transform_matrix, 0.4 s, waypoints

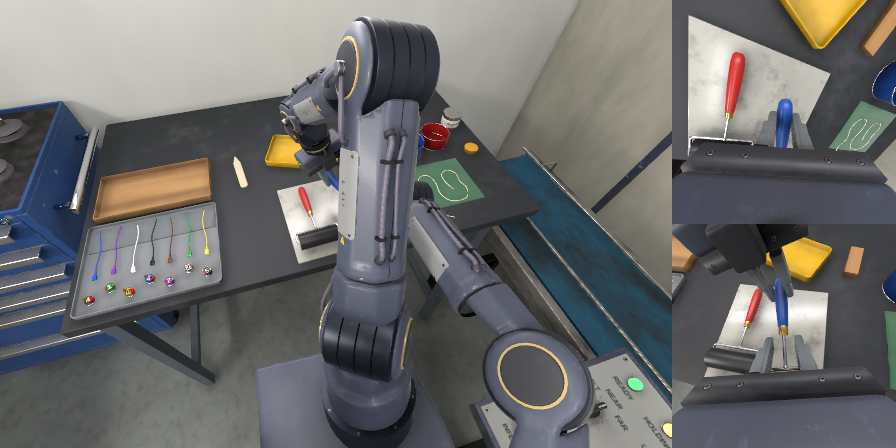R 136 546 95, -24 66 -71, 94 34 0, 30. L 102 638 91, 26 5 -96, 90 34 26, 20. Camera -13 76 671, 13 58 -81, 98 -22 0
right matrix: -0.238 0.941 -0.239 0.136 0.670 0.337 0.662 0.546 0.703 -0.002 -0.711 0.095; gripper: 0.030
left matrix: -0.338 0.904 0.263 0.102 0.940 0.338 0.049 0.638 -0.045 0.264 -0.964 0.091; gripper: 0.020

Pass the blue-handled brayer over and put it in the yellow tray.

right matrix: -0.238 0.942 -0.236 0.148 0.669 0.335 0.663 0.507 0.704 0.000 -0.710 0.142
left matrix: -0.399 0.880 0.259 0.095 0.916 0.396 0.065 0.654 -0.046 0.263 -0.964 0.092; gripper: 0.000
